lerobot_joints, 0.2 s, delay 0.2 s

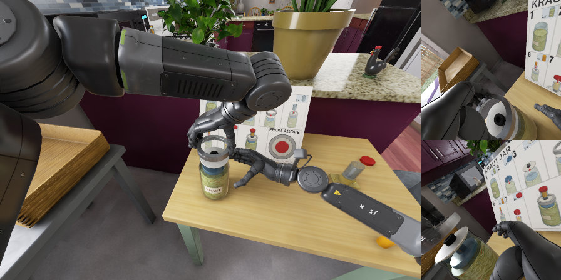R joints 69 43 -69 99 -63 19 -153, 545 3 107, -25 93 -26, 97 25 0, 96, tips 15 -19 119, 21 112 120, 4 113 122, -12 114 118, -28 111 97. L joints 139 5 -114 87 101 -103 137, 532 53 213, 0 0 -100, -39 -92 0, 84, tips 15 3 124, 21 -97 125, 3 -97 125, -13 -92 121, -28 -93 108. Torso joints 131. Base. Camera 210 12 511, 75 12 -65, 13 -99 -3
{"right_j1.pos": 69.3, "right_j2.pos": 43.4, "right_j3.pos": -69.4, "right_j4.pos": 99.5, "right_j5.pos": -63.1, "right_j6.pos": 18.9, "right_j7.pos": -152.9, "right_grip.pos": 100, "right_thumb_x.pos": 14.9, "right_thumb_y.pos": -18.9, "right_thumb_z.pos": 118.9, "right_index_x.pos": 21.1, "right_index_y.pos": 112.3, "right_index_z.pos": 120.2, "right_middle_x.pos": 4.0, "right_middle_y.pos": 113.3, "right_middle_z.pos": 121.7, "right_ring_x.pos": -12.3, "right_ring_y.pos": 113.7, "right_ring_z.pos": 117.9, "right_little_x.pos": -28.2, "right_little_y.pos": 110.8, "right_little_z.pos": 97.4, "left_j1.pos": 138.6, "left_j2.pos": 5.2, "left_j3.pos": -113.6, "left_j4.pos": 86.5, "left_j5.pos": 101.3, "left_j6.pos": -102.8, "left_j7.pos": 136.6, "left_grip.pos": 88, "left_thumb_x.pos": 14.9, "left_thumb_y.pos": 2.5, "left_thumb_z.pos": 124.2, "left_index_x.pos": 20.6, "left_index_y.pos": -96.5, "left_index_z.pos": 125.1, "left_middle_x.pos": 3.5, "left_middle_y.pos": -97.3, "left_middle_z.pos": 125.0, "left_ring_x.pos": -12.9, "left_ring_y.pos": -91.9, "left_ring_z.pos": 121.2, "left_little_x.pos": -27.8, "left_little_y.pos": -92.8, "left_little_z.pos": 107.7, "t1.pos": 131.3, "forward.pos": 0.0, "left.pos": 0.0, "turn_left.pos": 0.0}

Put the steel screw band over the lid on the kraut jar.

{"right_j1.pos": 69.0, "right_j2.pos": 41.6, "right_j3.pos": -70.5, "right_j4.pos": 99.5, "right_j5.pos": -64.6, "right_j6.pos": 17.1, "right_j7.pos": -152.4, "right_grip.pos": 100, "right_thumb_x.pos": 14.9, "right_thumb_y.pos": -19.2, "right_thumb_z.pos": 118.8, "right_index_x.pos": 21.1, "right_index_y.pos": 112.4, "right_index_z.pos": 120.1, "right_middle_x.pos": 4.0, "right_middle_y.pos": 113.4, "right_middle_z.pos": 121.6, "right_ring_x.pos": -12.3, "right_ring_y.pos": 113.9, "right_ring_z.pos": 118.0, "right_little_x.pos": -27.9, "right_little_y.pos": 111.2, "right_little_z.pos": 97.5, "left_j1.pos": 138.3, "left_j2.pos": 5.2, "left_j3.pos": -113.6, "left_j4.pos": 86.7, "left_j5.pos": 101.1, "left_j6.pos": -102.6, "left_j7.pos": 136.9, "left_grip.pos": 71, "left_thumb_x.pos": 15.9, "left_thumb_y.pos": -42.5, "left_thumb_z.pos": 120.2, "left_index_x.pos": 19.6, "left_index_y.pos": -71.5, "left_index_z.pos": 126.1, "left_middle_x.pos": 4.5, "left_middle_y.pos": -84.3, "left_middle_z.pos": 125.0, "left_ring_x.pos": -11.9, "left_ring_y.pos": -86.9, "left_ring_z.pos": 122.2, "left_little_x.pos": -27.8, "left_little_y.pos": -92.8, "left_little_z.pos": 107.7, "t1.pos": 131.3, "forward.pos": 0.0, "left.pos": 0.0, "turn_left.pos": 0.0}
